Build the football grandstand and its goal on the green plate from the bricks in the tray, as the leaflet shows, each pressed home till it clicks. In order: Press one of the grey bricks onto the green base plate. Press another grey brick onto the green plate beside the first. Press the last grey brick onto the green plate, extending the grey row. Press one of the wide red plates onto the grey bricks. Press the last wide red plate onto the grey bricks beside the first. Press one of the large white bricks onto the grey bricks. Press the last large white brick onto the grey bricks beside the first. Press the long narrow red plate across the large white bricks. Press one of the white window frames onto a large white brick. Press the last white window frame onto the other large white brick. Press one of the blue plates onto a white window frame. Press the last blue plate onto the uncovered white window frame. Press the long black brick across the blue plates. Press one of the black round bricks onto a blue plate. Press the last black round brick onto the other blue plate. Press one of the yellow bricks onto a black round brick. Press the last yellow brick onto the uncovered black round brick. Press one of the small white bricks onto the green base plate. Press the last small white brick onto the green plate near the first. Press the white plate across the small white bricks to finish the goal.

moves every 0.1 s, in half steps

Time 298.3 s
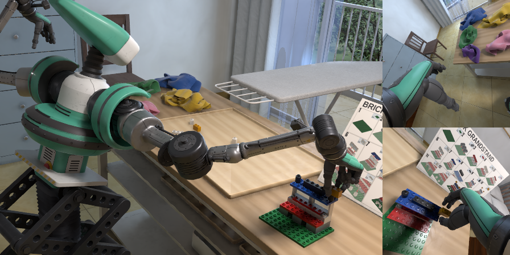C523 R604653511500600501581499559031t514524625i524570626m506570625r490540563l479539557e509630505 L358611703500600500465500406096t515512623i521394624m504394625r487393622l472396602e311630649

Rr500501503l501499502
R500498500r500500502l500500501
R500496500r500500501
R500492500l500501501
R500484500
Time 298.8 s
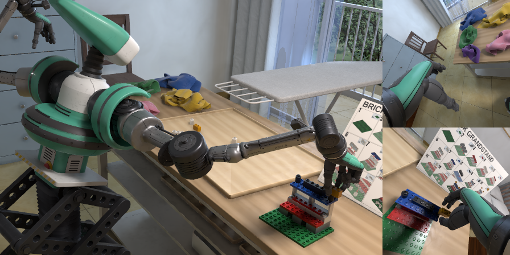C523 R605652511500600501581499559032t514524625i524570626m506570625r490540566l479538558e509630506 L358611703500600500465500406096t515512623i521394624m504394625r487393622l472396602e311630649

R500476500l500501501
R497466508
R488458518
R475460542
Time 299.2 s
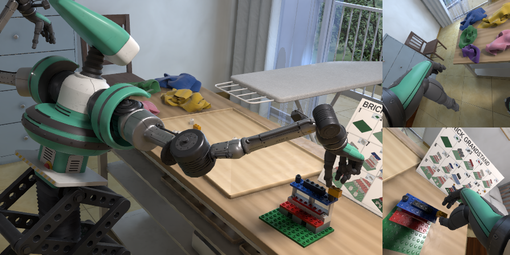C523 R604645513500600501581499559032t514524625i524570626m506570625r490540566l479539559e510629507 L358611703500600500465500406096t515512623i521394624m504394625r487393622l472396602e311630649

R459476567
R450492586
R444500594
R445504596501500502500e466516479
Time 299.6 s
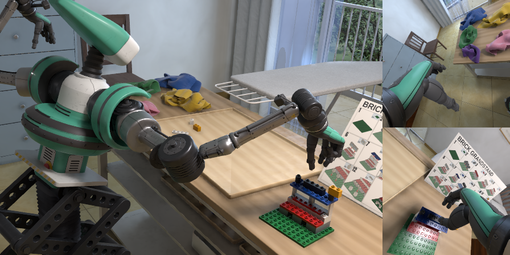C523 R594642529501600500581499559032t514524625i524570626m506570625r490540566l479539559e502631501 L358611703500600500465500406096t515512623i521394624m504394625r487393622l472396602e311630649

R444508594
R444508594
R444510594
R447510596500500500500
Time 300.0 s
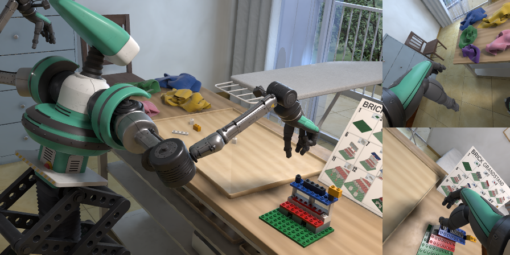C523 R583644549500600500581500559032t514524625i524570626m506570625r490540566l479539559e497633498 L358611703500600500465500406096t515512623i521394624m504394625r487393622l472396602e311630649

R447512596
R446512594e508502505
R446512594501502502500
R446512594
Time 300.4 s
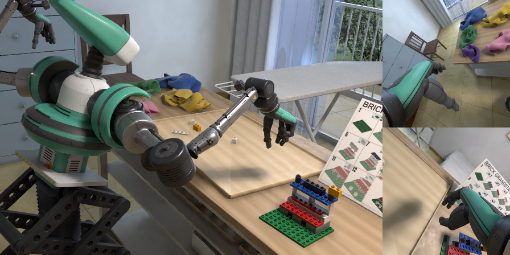C523 R572646569500600500581500558032t514524625i524570626m506570625r490540566l479539559e498632499 L358611703500600500465500406096t515512623i521394624m504394625r487393622l472396602e311630649

R446514594
R445514592
R447514591
R448516593
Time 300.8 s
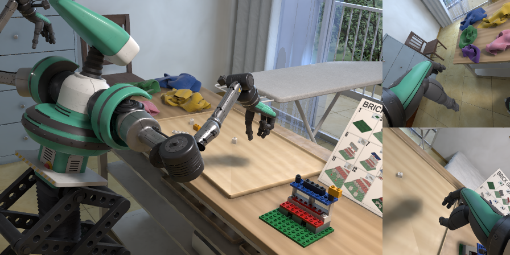C523 R560649588500600500581500558032t514524625i524570626m506570625r490540566l479539559e504630502 L358611703500600500465500406096t515512623i521394624m504394625r487393622l472396602e311630649

R446516594
R446516594500500500500
R448516593
R448518593
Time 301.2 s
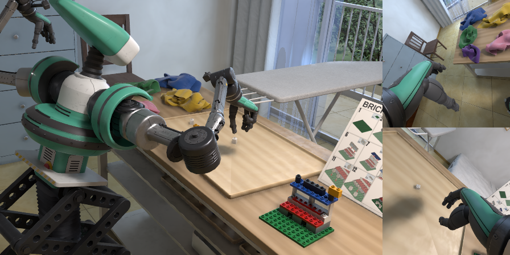C523 R549653608500600500581500558032t514524625i524570626m506570625r490540566l479539559e516629512 L358611703500600500465500406096t515512623i521394624m504394625r487393622l472396602e311630649

R447518591
R445520592500502500500e557492581
R445520592
R448518593
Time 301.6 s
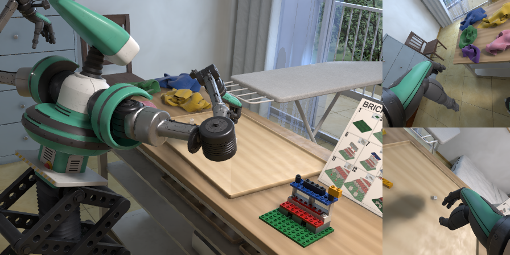C523 R538657627500600500582500557032t514524625i524570626m506570625r490540566l479539559e528627530 L358611703500600500465500406096t515512623i521394624m504394625r487393622l472396602e311630649

R448524593
R447524591e530498606
R447524591e521496610
R448524588e513500606
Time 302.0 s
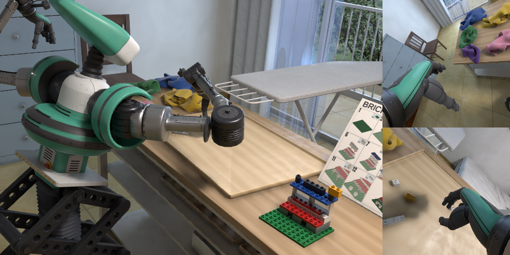C523 R527662647500600499582500557032t514524625i524570626m506570625r490540566l479539559e535627552 L358611703500600500465500406096t515512623i521394624m504394625r487393622l472396602e311630649

R451528585e505504601
R459530572
R467528558
R476524539502502499500
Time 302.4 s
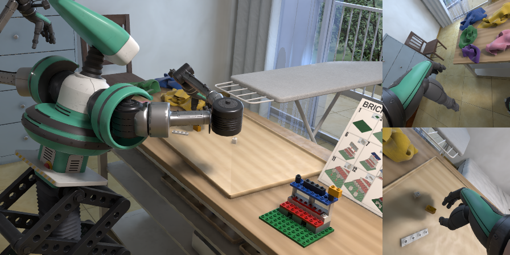C523 R518668662500600499582500557032t514524625i524570626m506570625r490540566l479539559e535629571 L358611703500600500465500406096t515512623i521394624m504394625r487393622l472396602e311630649

R487520522
R495512508
R499504503
hold
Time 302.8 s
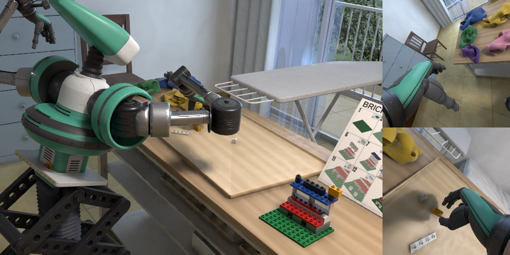C523 R517671666501600500582500557032t514524625i524570626m506570625r490540566l479539559e534630575 L358611703500600500465500406096t515512623i521394624m504394625r487393622l472396602e311630649

hold
R498504501500496500500
R497510503501492502500
R499516503
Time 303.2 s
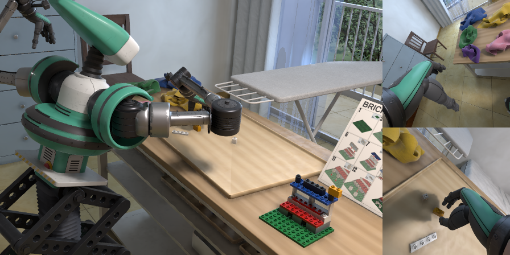C523 R516673666500600500580500559032t514524625i524570626m506570625r490540566l479539559e535630574 L358611703500600500465500406096t515512623i521394624m504394625r487393622l472396602e311630649

R500520500
R500522500
R500520500
R500516500
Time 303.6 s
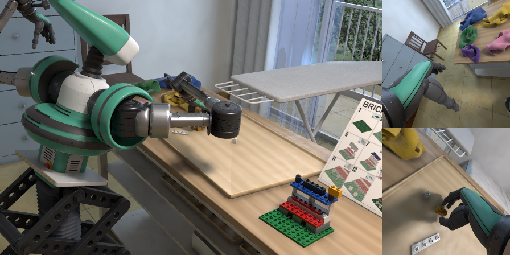C523 R516677666500600500580500560032t514524625i524570626m506570625r490540566l479539559e535633574 L358611703500600500465500406096t515512623i521394624m504394625r487393622l472396602e311630649

R500512500
hold
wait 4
R499498498
hold
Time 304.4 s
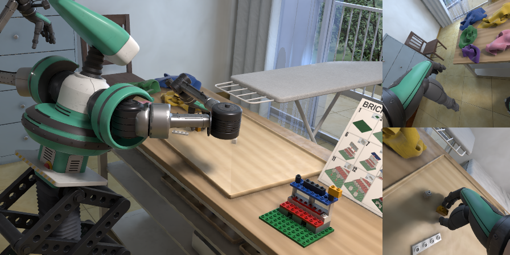C523 R516678666500600500580500560032t514524625i524570626m506570625r490540566l479539559e535633574 L358611703500600500465500406096t515512623i521394624m504394625r487393622l472396602e311630649

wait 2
Rt501506500i499493500m500495500
hold
Rt500506500i500493499m500495500
Rt500505500i500493499m501495500
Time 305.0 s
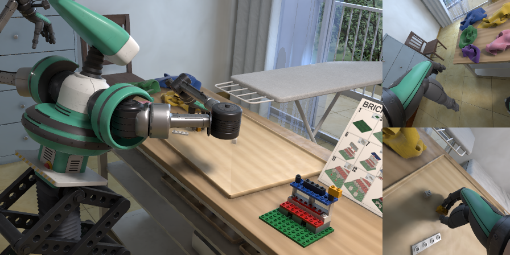C523 R516678666500600500580500560020t515529625i524563626m506565625r490540566l479539559e535633574 L358611703500600500465500406096t515512623i521394624m504394625r487393622l472396602e311630649

Rt500504500i500494500m501495500
Rt500505500m500495500
Rt500500499i500501500m500495500
Rt500503499i500497499m500499499
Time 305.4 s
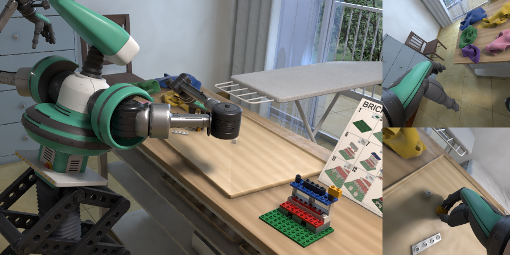C523 R516678666500600500580500560013t515532625i524560626m506560626r490540566l479539559e535633574 L358611703500600500465500406096t515512623i521394624m504394625r487393622l472396602e311630649

Rt501510497i499494498m500497498r500500499l500500499
Rt501516495i499492497m499495497r500500497l501500497
Rt502518494i498492497m499493497
Rt502516495r500500497l501501497
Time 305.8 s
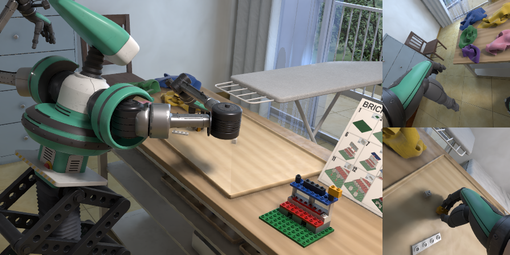C523 R516678666500600500580500560011t515533624i524558625m506560625r490540563l479539557e535633574 L358611703500600500465500406096t515512623i521394624m504394625r487393622l472396602e311630649

R500496500r500500497l501500498
R500494500r500500497l500500498
R500488500r500500497l500500498e500488500
R500480500
